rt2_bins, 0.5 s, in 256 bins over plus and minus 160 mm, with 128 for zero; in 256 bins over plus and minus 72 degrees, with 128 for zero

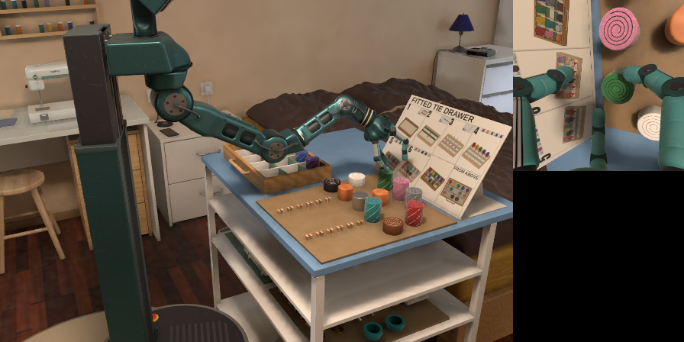R 761 56 107, 40 -13 -91, -86 29 -42, 66, tips 0 -41 153, 36 21 153, -36 21 153. Base. Camera 134 -1371 724, 12 91 -39, 99 -14 -3

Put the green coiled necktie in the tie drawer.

0 127 129 121 128 128 128 141 128 128 128 128 128 128 128 128 128 128 128 128
